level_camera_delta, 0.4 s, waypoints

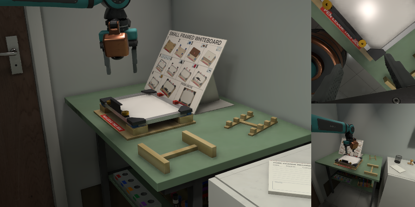R -116 256 1115, 2 100 1, 100 -2 0, 70. Base. Camera 1258, -1 32 95, 100 5 0

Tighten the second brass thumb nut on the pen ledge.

done
